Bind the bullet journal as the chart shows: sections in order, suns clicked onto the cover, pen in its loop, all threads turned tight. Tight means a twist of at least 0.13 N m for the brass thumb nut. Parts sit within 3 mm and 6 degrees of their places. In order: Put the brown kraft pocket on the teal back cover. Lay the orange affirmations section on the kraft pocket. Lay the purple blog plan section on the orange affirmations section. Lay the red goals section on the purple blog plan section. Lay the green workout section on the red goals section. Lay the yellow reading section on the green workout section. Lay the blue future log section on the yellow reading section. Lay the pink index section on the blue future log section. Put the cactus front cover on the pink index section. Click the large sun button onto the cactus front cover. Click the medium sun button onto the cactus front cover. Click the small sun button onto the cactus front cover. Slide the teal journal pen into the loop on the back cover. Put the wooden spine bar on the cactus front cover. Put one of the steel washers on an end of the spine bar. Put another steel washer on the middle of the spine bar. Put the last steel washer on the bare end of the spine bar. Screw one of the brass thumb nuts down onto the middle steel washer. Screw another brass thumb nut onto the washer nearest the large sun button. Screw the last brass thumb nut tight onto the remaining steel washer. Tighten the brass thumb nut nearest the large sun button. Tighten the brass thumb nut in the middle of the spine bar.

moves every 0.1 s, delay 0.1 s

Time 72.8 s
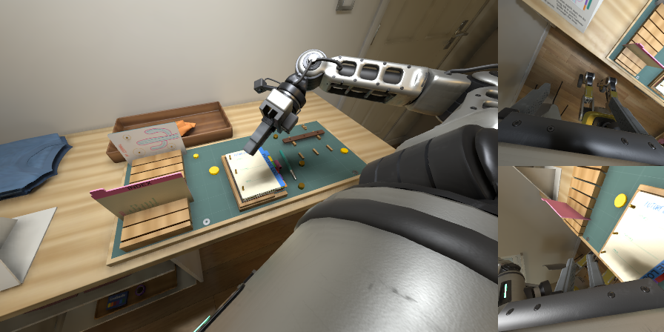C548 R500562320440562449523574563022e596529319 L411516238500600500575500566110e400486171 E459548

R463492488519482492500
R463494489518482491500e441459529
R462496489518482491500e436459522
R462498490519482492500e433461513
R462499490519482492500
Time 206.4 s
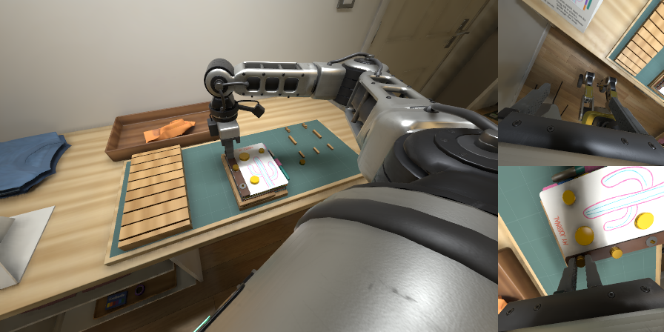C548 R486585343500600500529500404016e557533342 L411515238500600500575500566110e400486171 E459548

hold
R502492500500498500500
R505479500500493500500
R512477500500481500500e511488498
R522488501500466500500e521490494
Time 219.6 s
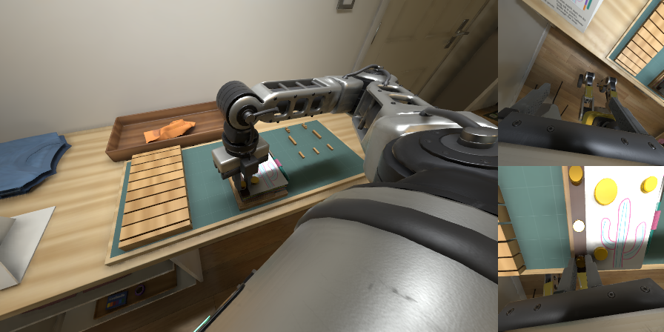C548 R496585314500600500586500551017e563537339 L411515238500600500575500566110e400486171 E459548

R500500500500560500500
R500500500500560500500
R500500500500560500500e499500500
R500500500500556500500
R500500500500535500500
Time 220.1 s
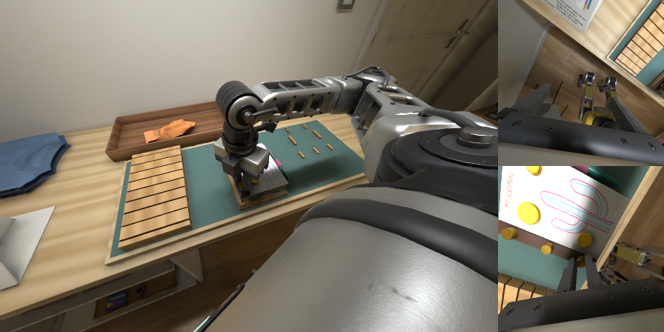C548 R496585314500600500584500445017e563537339 L411515238500600500575500566110e400486171 E459548

R500500500500513500500
hold
hold
hold
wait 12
R500500500500501500510
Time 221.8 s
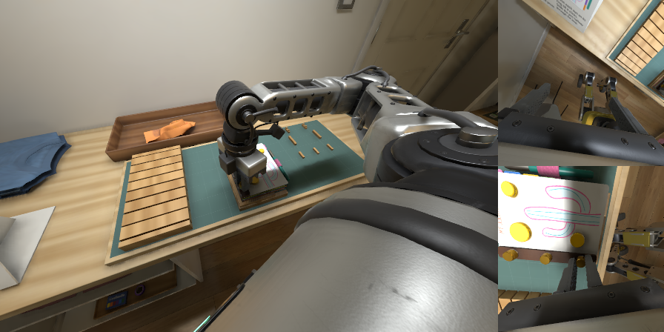C548 R496585314500600500563500422017e563537340 L411515238500600500575500566110e400486171 E459548

R500500500500501500506
hold
hold
R500500500500492500500
R500500500500470500500
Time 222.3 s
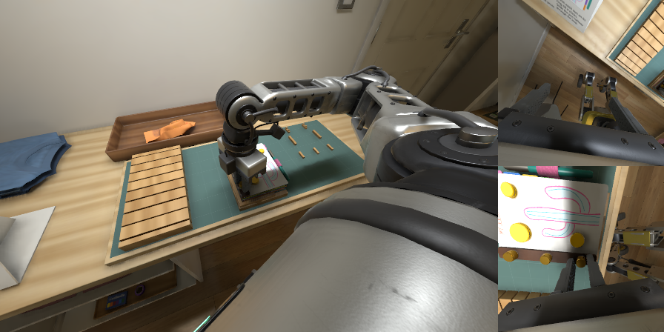C548 R496585314500600500562500422023e563537340 L411515238500600500575500566110e400486171 E459548

R500500500500450500500
R500499500500441500500e502496501
R500499500500439500500
R500500500500439500500
R500500500500440500500
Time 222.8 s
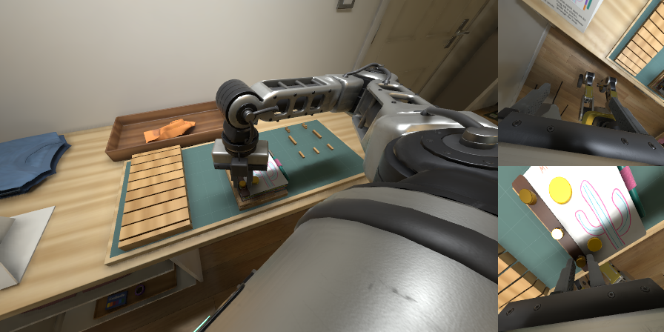C548 R496585314500600500600500495023e563536340 L411515238500600500575500566110e400486171 E459548

R500500500500440500500
R500500500500440500500
R500500500500440500500e500497500
R500500500500439500500
R500500500500439500500
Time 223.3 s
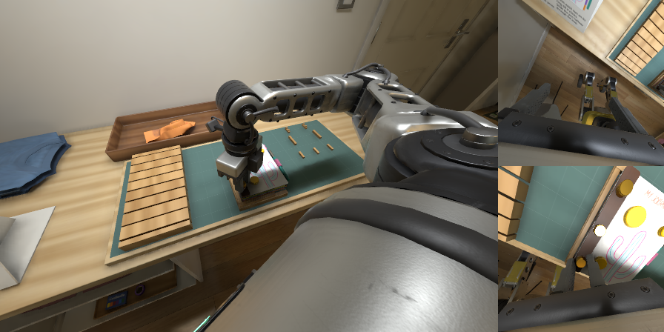C548 R496585314500600501538499593023e563536340 L411515238500600500575500566110e400486171 E459548

R500500500500440500500
R500500500500440500500e503496501
R500500500499440500500
R500500500500439500500
R500500500500439501500
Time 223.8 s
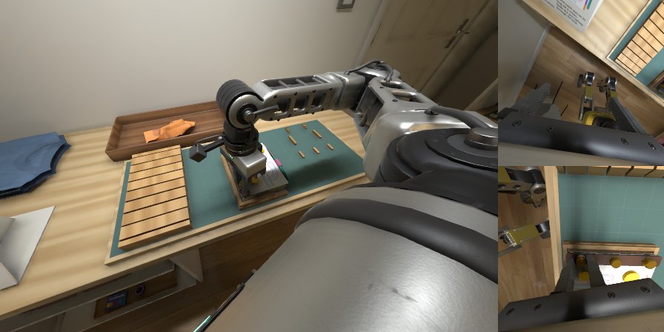C548 R496585314500600500442500581023e563535340 L411515238500600500575500566110e400486171 E459548

R500500500500440500500
R500500500500440500500
R500500500500439500500e500498500
R500500500500439500500
R500500500500440500500
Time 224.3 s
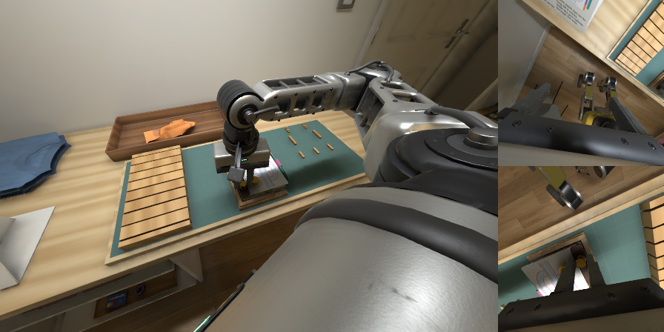C548 R496585314500600500402500483023e564535340 L411515238500600500575500566110e400486171 E459548

R500500500500440500500
R500500500500440500500e498497500
R500500500500447500500
R500500500500469500500
hold
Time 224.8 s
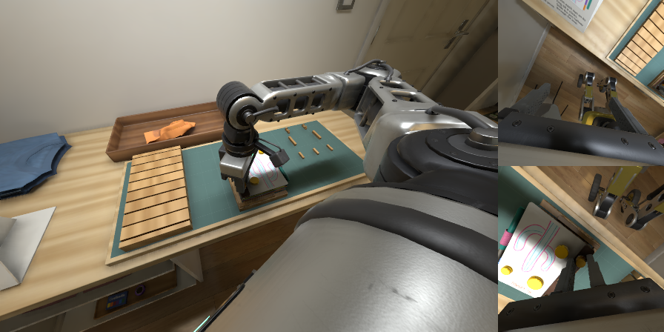C548 R496586314500600500474500403023e563535340 L411516238500600500575500566110e400486171 E459548

R500500500500499500500
hold
R500500500500500500477
hold
R500500500
hold
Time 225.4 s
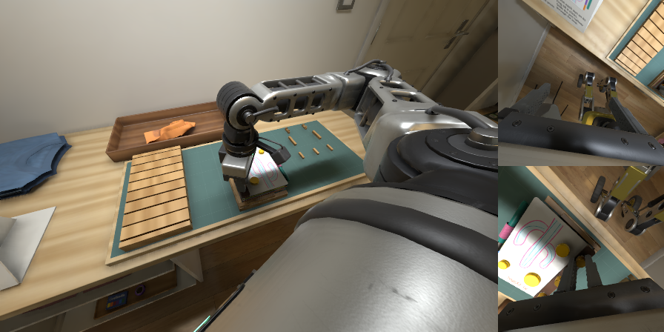C548 R496586314500600500478500403017e564535340 L411516238500600500575500566110e400486171 E459548

R500500500500508500500
R500500500500530500500
R500500500500550500500
R500500500500559500500
R500500500500560500500e500499500
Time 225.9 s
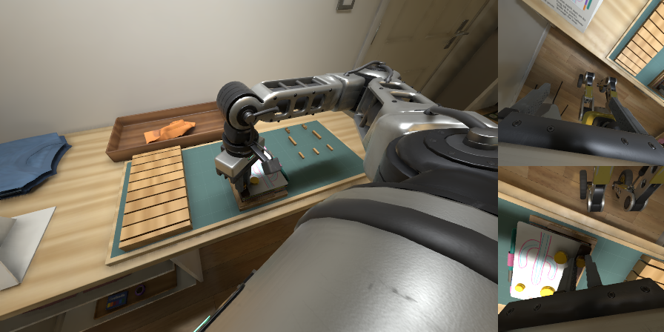C548 R496586314500600500433500426016e564535340 L411516238500600500575500566110e400486171 E459548

R500500500500560500500
R500500500500560500500
R500500500500561500500
R500500500500561500500
R500500500500560500500e499499500
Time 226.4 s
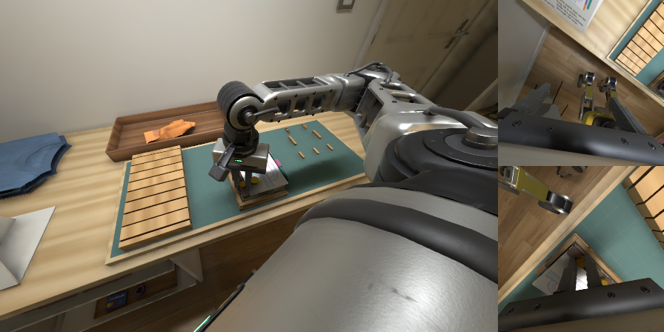C548 R496585314500600500402500518016e564536340 L411515238500600500575500566110e400486171 E459548

R500500500499560500500
R500500500499561500500
R500500500500561500500
R500500500500560499500
R500500500500560499500e498500501
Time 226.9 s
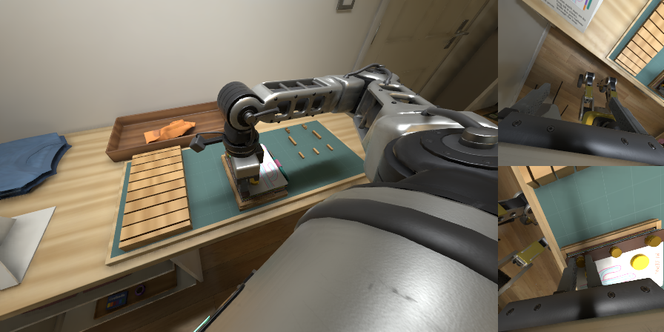C548 R496586314499600500484500599016e564536339 L411515238500600500575500566110e400486171 E459548

R500500500500561500500
R500500500500561500500
R500500500500560500500
R500500500500560500500e499500500
R500500500500561500500
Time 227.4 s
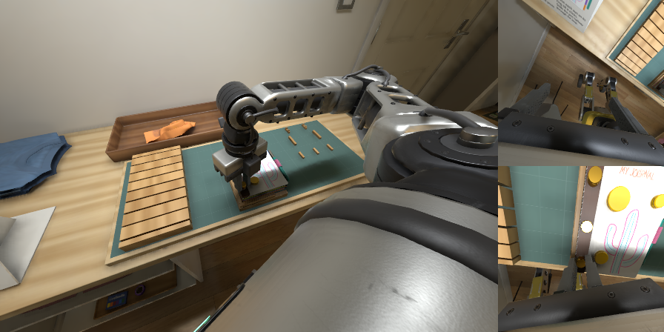C548 R496585314500600500582500557016e563537339 L411515238500600500575500566110e400486171 E459548

R500500500500561500500
R500500500500560500500
R500500500500560500500e499500500
R500500500500561500500
R500500500500553500500
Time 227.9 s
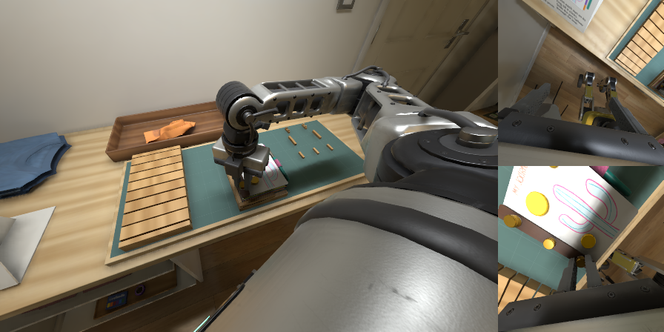C548 R496585314500600500592500461016e563537339 L411515238500600500575500566110e400486171 E459548

R500500500500531500500
hold
hold
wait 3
R500500500500500500510
R500500500500500500506
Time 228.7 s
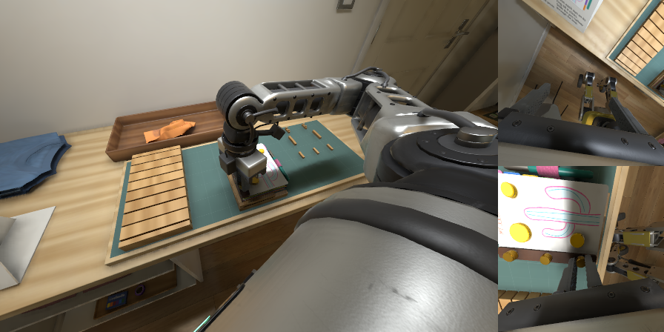C548 R496585314500600500562500422016e563538339 L411515238500600500575500566110e400486171 E459548

hold
hold
R500500500500499500500
R500500500500482500500
R500500500500458500500
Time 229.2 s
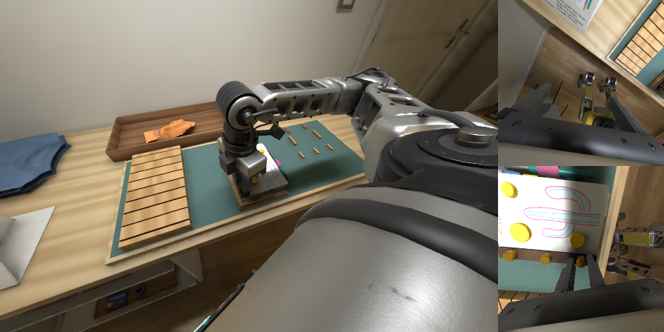C548 R496585314500600500562500422022e563538339 L411515238500600500575500566110e400486171 E459548

R500500500500444500500e502496501
R500500500500440500500
R500500500500440500500
R500500500500440500500
R500500500500440500500
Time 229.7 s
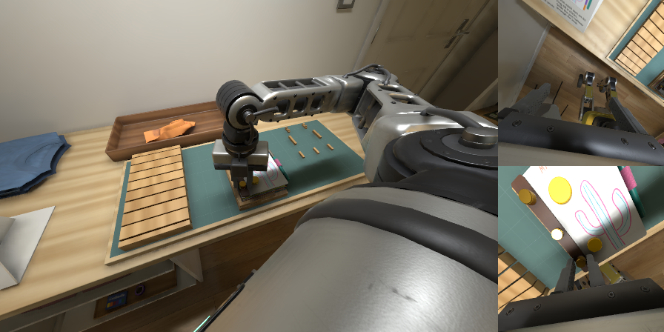C548 R496585314500600500600500506022e563537340 L411515238500600500575500566110e400486171 E459548

R500500500500439500500e500497500
R500500500500439500500
R500500500500440500500
R500500500500440500500
R500500500500439500500
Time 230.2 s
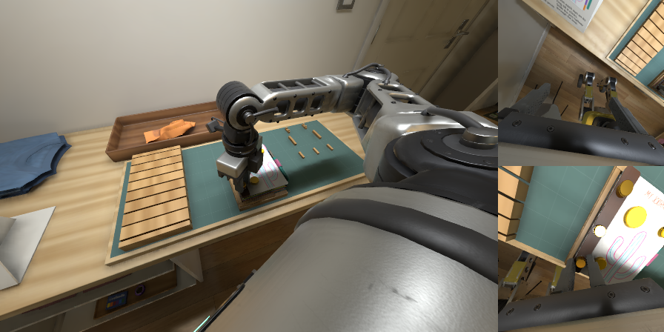C548 R496585314500600500538500593022e563536340 L411515238500600500575500566110e400486171 E459548

R500500500500439500500e500497500
R500500500500440500500
R500500500500440500500
R500500500500440500500
R500500500500439500500
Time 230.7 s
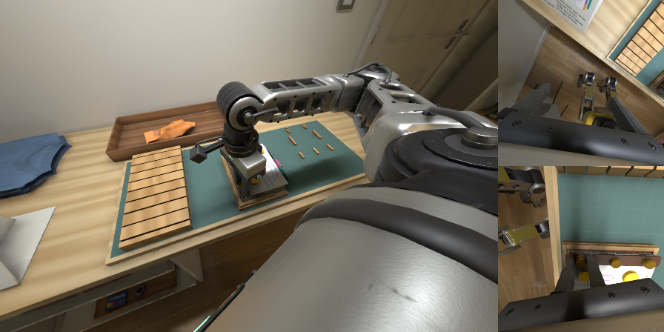C548 R496586314500600500433500574022e563536340 L411515238500600500575500566110e400486171 E459548

R500500500499439500500e500497500
R500500500499440500500
R500500500500440500500
R500500500500440500500
R500500500500439500500
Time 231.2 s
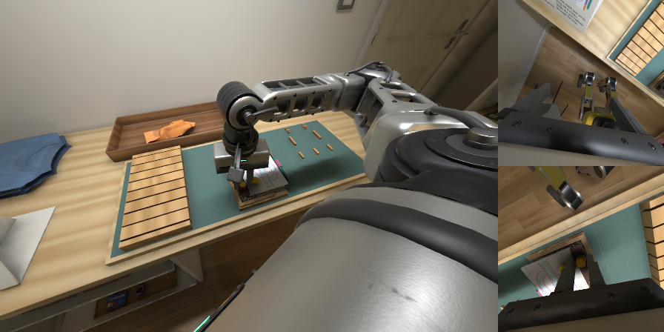C548 R496586314500600500404500472022e564535340 L411515238500600500575500566110e400486171 E459548

R500500500500439500500e500496501
R500500500500440501500
R500500500500458501500
R500500500500482500500
R500500500
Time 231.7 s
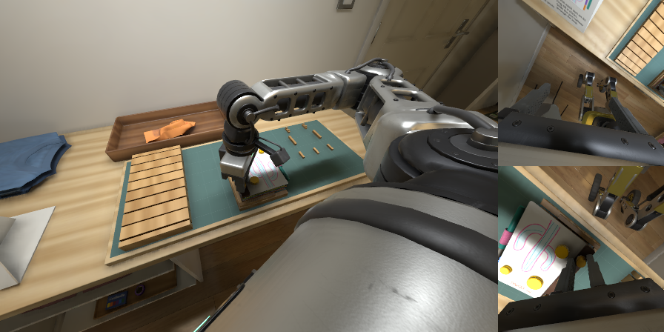C548 R496585314500600500470500405022e564534340 L411515238500600500575500566110e400486171 E459548

hold
R500500500500500500478
hold
hold
hold
hold
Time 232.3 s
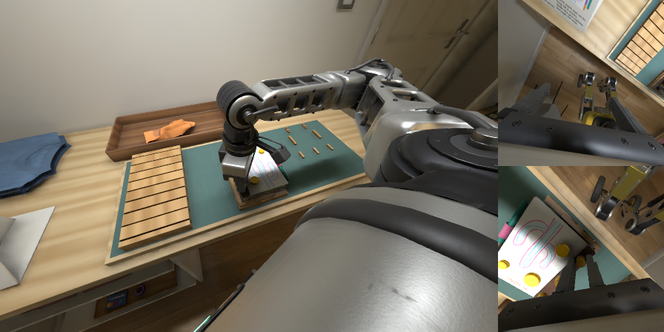C548 R496585314500600500478500403020e564534340 L411515238500600500575500566110e400486171 E459548

hold
R500500500500501500500
R500500500500518500500
R500500500500542500500
R500500500500556500500
R500500500500560499500
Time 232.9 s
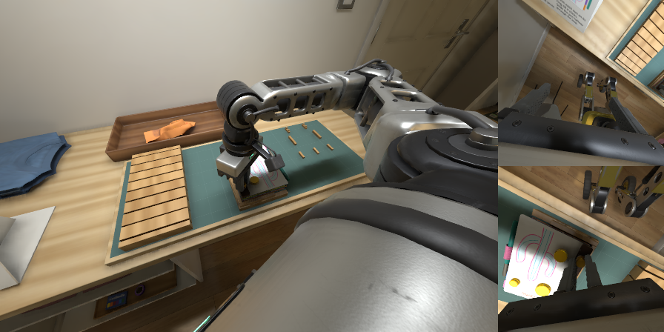C548 R496585314500600500441500419016e564534340 L411515238500600500575500566110e400486171 E459548

R500500500500560499500e500499501
R500500500500560500500
R500500500500560500500
R500500500500561500500
R500500500500561500500
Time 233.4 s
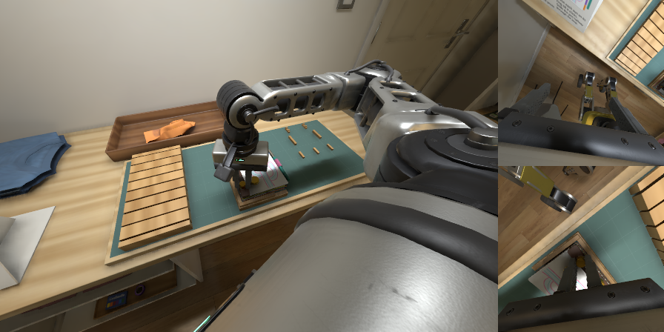C548 R496585314500600500402500517016e564535340 L411515238500600500575500566110e400486171 E459548

R500500500500560500500
R500500500500560500500e499498500
R500500500500561500500
R500500500500561500500
R500500500500560500500
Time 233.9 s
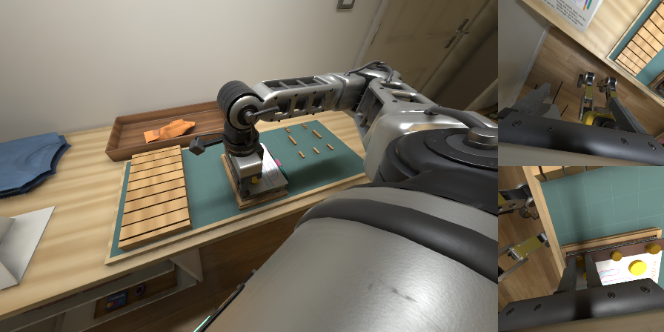C548 R496585314500600500463500593016e564535340 L411515238500600500575500566110e400486171 E459548

R500500500500560500500
R500500500500561500500
R500500500499561500500e500498500
R500500500499561500500
R500500500500561500500
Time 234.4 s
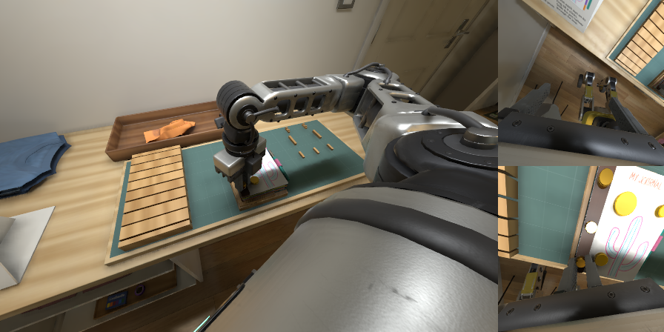C548 R496585314500600500575500566016e563536340 L411515238500600500575500566110e400486171 E459548

R500500500500560500500
R500500500500560500500
R500500500500561500500
R500500500500561500500
R500500500499560500500e501498500
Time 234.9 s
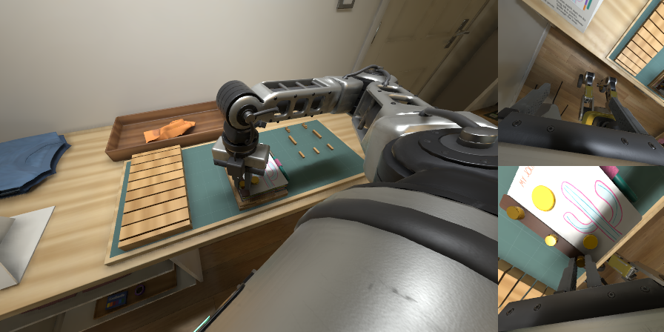C548 R496585314500600501596500472016e563537339 L411515238500600500575500566110e400486171 E459548

R500500500499542500500
R500500500500519500500
hold
hold
hold
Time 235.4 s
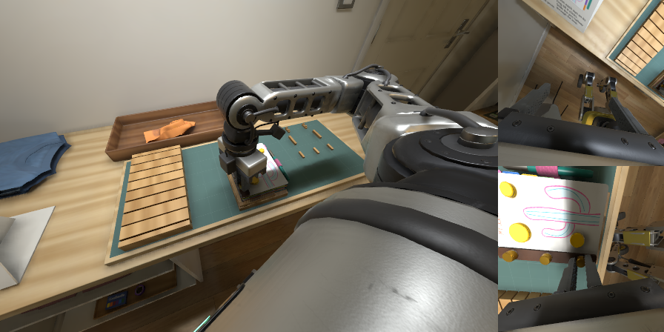C548 R496585314500600500562500422016e563537339 L411515238500600500575500566110e400486171 E459548

R500500500500500500510
R500500500500500500507
hold
hold
R500500500500499500500
R500500500500482500500
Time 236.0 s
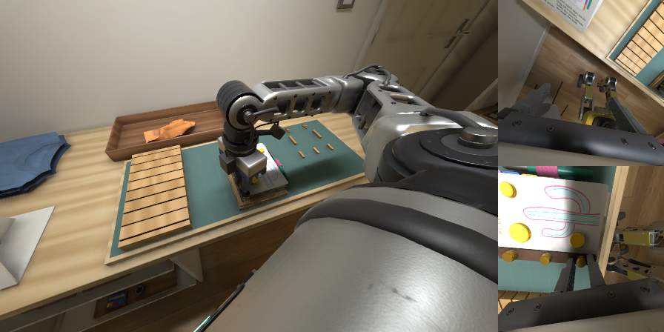C548 R496585314500600500562500422023e563537339 L411515238500600500575500566110e400486171 E459548

R500500500500458500500
R500500500500444500500
R500500500500440500500
R500500500500439500500
R500500500500439500500e499497500
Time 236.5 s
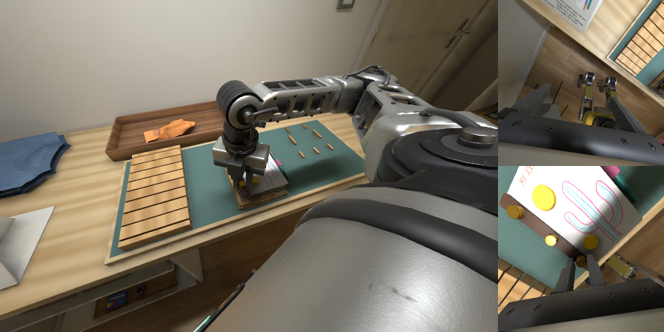C548 R496585314500600500599500484023e563537339 L411515238500600500575500566110e400486171 E459548

R500500500500440500500
R500500500500440501500
R500500500500439501500
R500500500500439500500
R500500500501440500500e500496501
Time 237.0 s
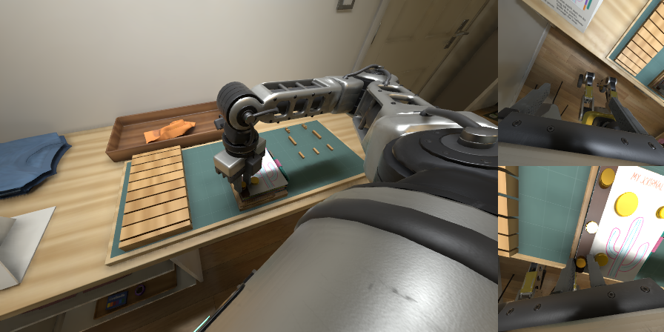C548 R496586314500600500557500582023e564537339 L411515238500600500575500566110e400486171 E459548

R500500500500440500500
R500500500500440500500
R500500500500440500500
R500500500500439500500
R500500500500439500500
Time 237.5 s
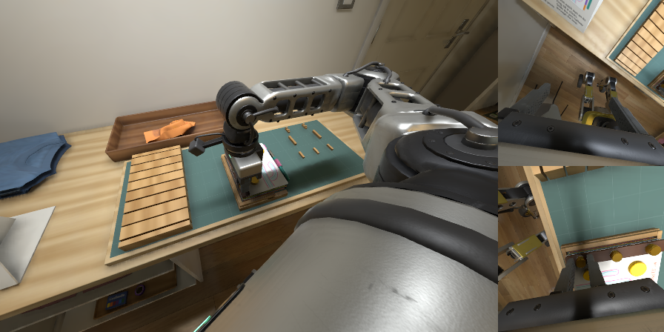C548 R496585314500600500451500587023e563536340 L411515238500600500575500566110e400486171 E459548

R500500500500440500500e500497500
R500500500500440500500
R500500500500439500500
R500500500499439500500
R500500500499440500500
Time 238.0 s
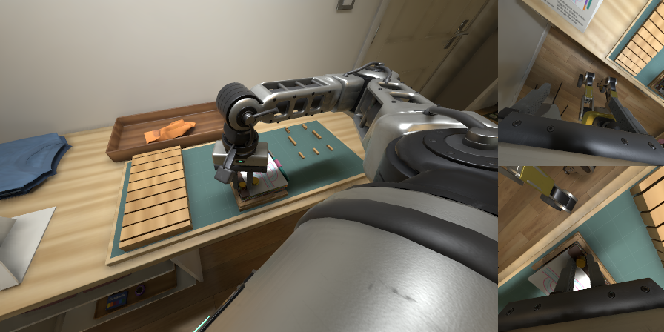C548 R496586314500600500400500505023e563536340 L411516238500600500575500566110e400486171 E459548

R500500500500440500500e500496501
R500500500500440500500
R500500500500440500500
R500500500500457500500
R500500500500481500500
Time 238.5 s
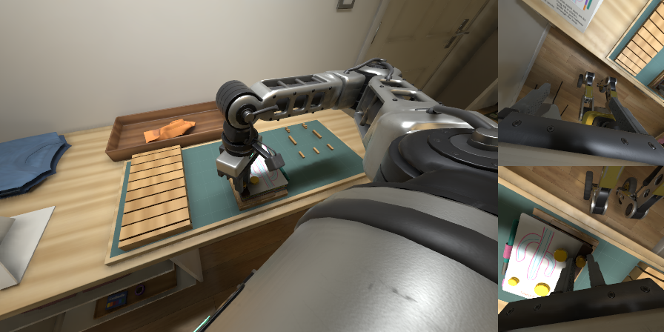C548 R496585314500600500452500412023e563534340 L411515238500600500575500566110e400486171 E459548

hold
hold
R500500500500501500477
hold
hold
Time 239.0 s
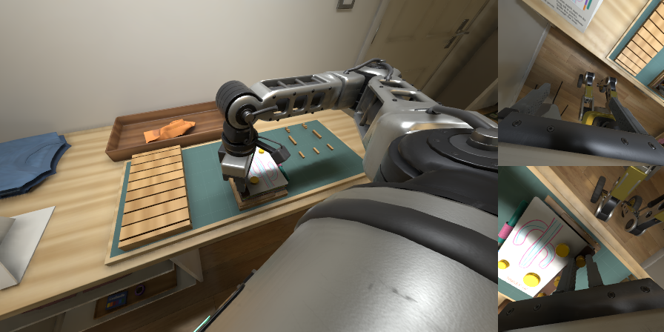C548 R496585314500600500478500403016e563534340 L411515238500600500575500566110e400486171 E459548

hold
hold
R500500500500518500500
R500500500500542500500
R500500500500556500500
R500500500500560500500e502499500
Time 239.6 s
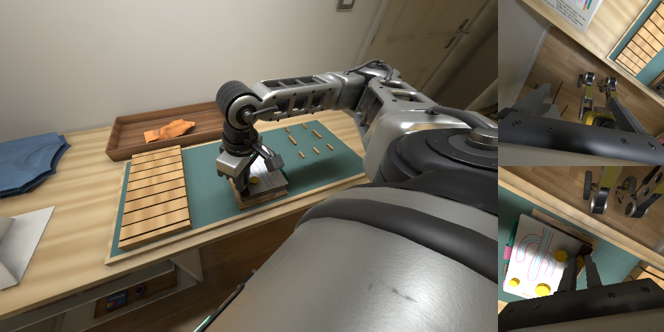C548 R496585314500600500441500419016e563535340 L411515238500600500575500566110e400486171 E459548

R500500500500561500500
R500500500500561500500
R500500500500560500500
R500500500500560500500
R500500500500561500500e500499500
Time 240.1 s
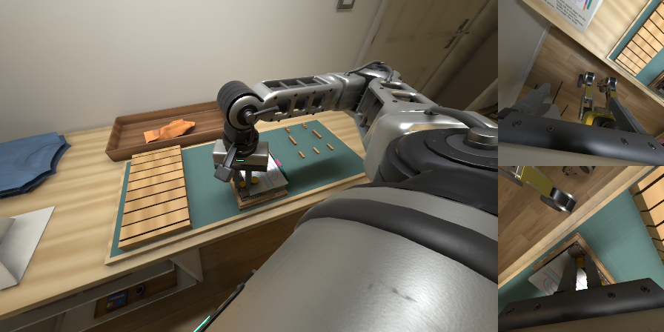C548 R496585314500600500401500517016e564535340 L411515238500600500575500566110e400486171 E459548

R500500500500561500500
R500500500500561500500
R500500500500561500500
R500500500499560500500
R500500500499560500500e500498500
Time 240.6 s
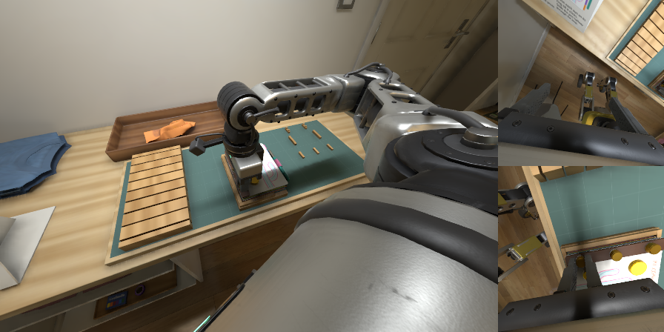C548 R496586314500600500473499596016e564536340 L411515238500600500575500566110e400486171 E459548

R500500500500561500500
R500500500500561500500
R500500500500561500500
R500500500499561500500
R500500500499561500500
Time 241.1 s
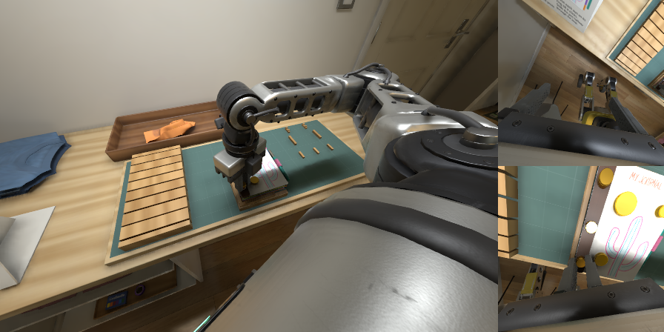C548 R496585314500600501575500566016e563536340 L411515238500600500575500566110e400486171 E459548

R500500500500560500500
R500500500500560500500e499499500
R500500500500561500500
R500500500500561500500
R500500500499560500500
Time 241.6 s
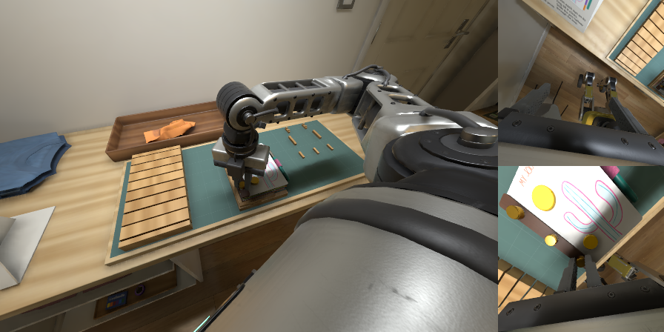C548 R496586314500600501592500461016e563537340 L411515238500600500575500566110e400486171 E459548

R500500500499543500500
R500500500500519500500
hold
hold
R501500500500500500510
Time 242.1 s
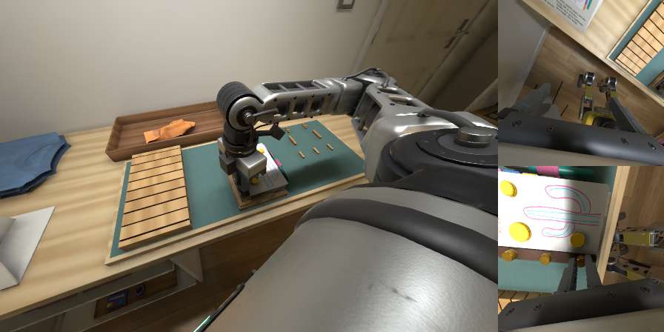C548 R496586314500600500563500422016e563538339 L411515238500600500575500566110e400486171 E459548

R501500500500500500507
R500500500
R499500500500483500500
R500500500500458500500e498496500
R500500500500444500500
